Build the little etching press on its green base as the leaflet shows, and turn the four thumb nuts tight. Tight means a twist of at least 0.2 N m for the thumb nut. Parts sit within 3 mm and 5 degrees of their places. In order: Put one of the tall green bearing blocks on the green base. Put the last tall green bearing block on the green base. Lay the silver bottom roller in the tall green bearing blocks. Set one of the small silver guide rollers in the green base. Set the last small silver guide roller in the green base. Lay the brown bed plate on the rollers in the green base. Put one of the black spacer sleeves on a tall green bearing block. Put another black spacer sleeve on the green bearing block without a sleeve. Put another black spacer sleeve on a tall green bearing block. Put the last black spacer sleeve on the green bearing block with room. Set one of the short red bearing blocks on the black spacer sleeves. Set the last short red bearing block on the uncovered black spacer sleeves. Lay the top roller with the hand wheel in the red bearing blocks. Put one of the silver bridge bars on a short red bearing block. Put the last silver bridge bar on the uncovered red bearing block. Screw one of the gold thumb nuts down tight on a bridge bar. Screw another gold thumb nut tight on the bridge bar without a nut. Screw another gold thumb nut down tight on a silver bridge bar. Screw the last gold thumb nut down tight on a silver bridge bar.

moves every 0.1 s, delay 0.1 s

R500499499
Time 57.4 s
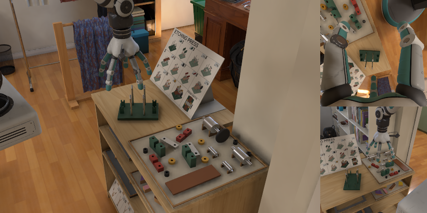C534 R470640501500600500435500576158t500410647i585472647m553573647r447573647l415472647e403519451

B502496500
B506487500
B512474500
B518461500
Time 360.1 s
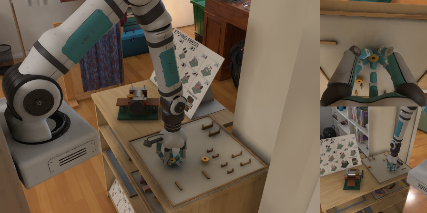C534 R512708469500600500540500591021t500481646i517493647m511515647r489515647l483495646e485549451

R498482503500499500500
R496475511500496500500
R493473522500486500500
R489475533500474500500
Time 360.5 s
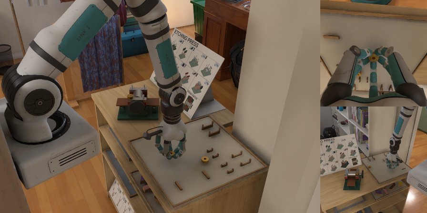C534 R510699474500600500532500595021t500481646i518493647m511515647r489515647l483495646e478542451

R487479541500464500500
R486482544500458500500t500509495i486507492m492488492r509488492
R486484544500455501500t500510495i484508491m491487491r510487491l515504492
R486484544501454501500t500511494i483508490m489486490r511485490l517504491
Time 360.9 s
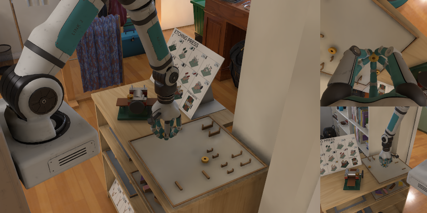C534 R505692490500600499482501598021t500481646i518494647m511515647r489515647l483495646e471540456

R486484544501454500500t500512494i482508489m489485489r512485489l517505490
R486485544501454500500
R486485544500454500500
R486485543500455500500
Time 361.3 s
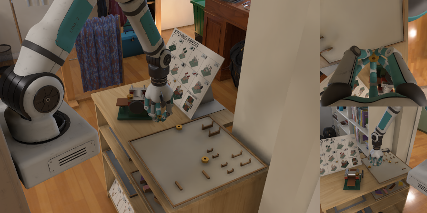C534 R499686509500600500424500565020t500482646i517494647m510515646r489514647l483495646e464539462

R486485543500455501500
R486485543501454501500
R486484544501454500500
R486484544501454500500
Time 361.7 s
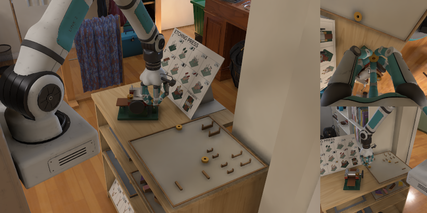C534 R492679531500600500400500494020t500482646i517494647m510515646r489514647l483495646e458542470

R486485544500454500500
R486485543500454500500
R486486543500457501500
R486489543501463501500
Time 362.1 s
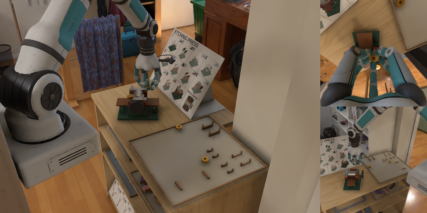C534 R487674548500600499421500439020t500482646i517494647m510515646r489514647l483495646e455546475

R488495538501474500500
R491503529501485500500
R494511517501493500500
R497516507t500508496i488507493m493489493r510490493l512502493
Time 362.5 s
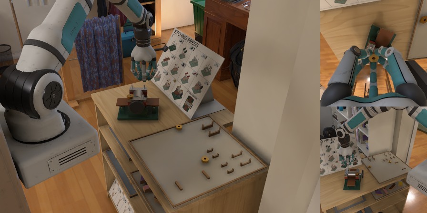C534 R482675564500600499446499416020t500482646i517494647m510515646r489514647l483495646e452555484

R499514501
hold
hold
R500499498
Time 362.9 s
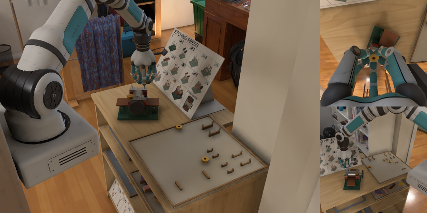C534 R482678564500600500446500416021t500482646i518494647m511515647r489515647l483495646e453558485

hold
hold
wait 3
R500500499
R500501499
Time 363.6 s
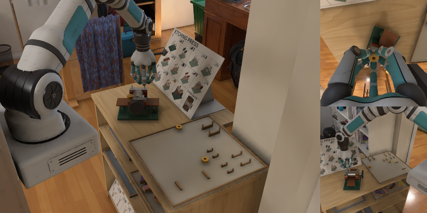C534 R482679564500600500446500416021t500482646i518494647m511515647r489515647l483495646e453558485

R500503499
R500504498
R500504498
R500504499
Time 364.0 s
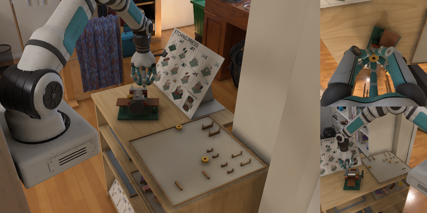C534 R482681564500600500446500416021t500482646i518494647m511515647r489515647l483495646e453559486

R500504499
R500504499
R500504499
R500503499
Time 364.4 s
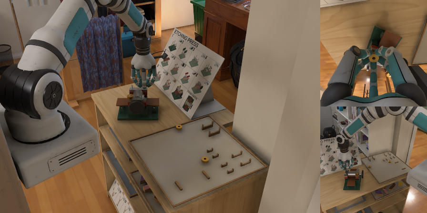C534 R482683564500600500446500416021t500482646i518494647m511515647r489515647l483495646e453560486

hold
Rt500509495i487508492m492487492r511489492l513503493
Rt500510494i485508491m491486491r512487491l514504492
Rt500511494i483509490m490484489r513486490l516504491
Rt500511494m489483489r513485489l517504491
hold
R500499499500502500500t500510495i484508491m490485490r512486490l515503492
R500499499500505500500t500509495i486508491m491486491r511488491l514503492
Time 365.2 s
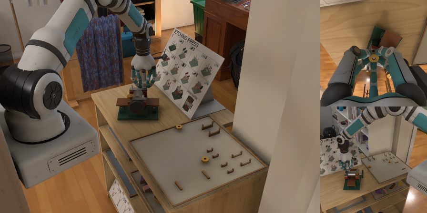C534 R482684564500600500446500416021t500482645i518495647m511515647r489515647l484495646e453561487

R500500499500516500500i486508492m491487492r511488492l513503493
R501500498500535500500t500508496i487508492m492487492r510489492
R501499498501548500500i488508493m492488492r510489493l512502494
R500500498501553500500
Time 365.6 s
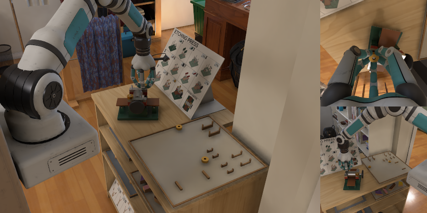C534 R482684564500600500420500440021t500482646i518494647m511515647r489515647l483495646e453561487

R500500498500553500500
R500500498500553500500t500507496m492488493
R500500498500553500500
R500500498500553500500
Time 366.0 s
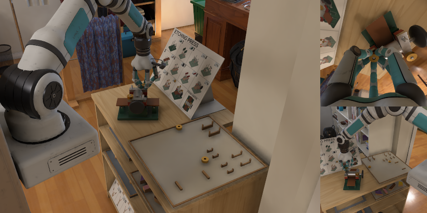C534 R482684564500600500401500514021t500482646i518494647m511515647r489515647l483495646e453560486

R500500499500552500500
R500500499500552500500
R500500499500553500500
R500500499500553500500i488508493m492489493r509490493l511502494
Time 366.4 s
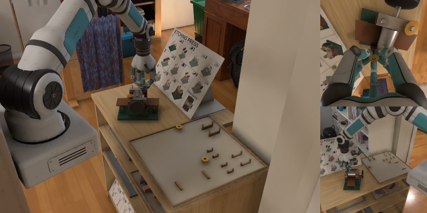C534 R482684564500600500432500573021t500482646i518494647m511515647r489515647l483495646e453561487

R500500499500553500500
R500500499500553500500
R500500499500553500500
R500500499500553500500
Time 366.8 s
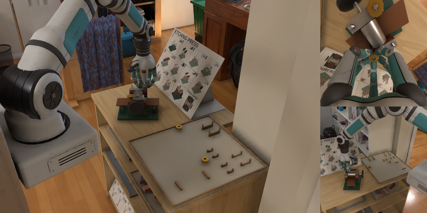C534 R482684564500600500513500599021t500481646i518494647m511515647r489515647l484495646e453561487

R500500499500553500500
R500500499500552500500
R500500499501552500500
R500500499501553500500
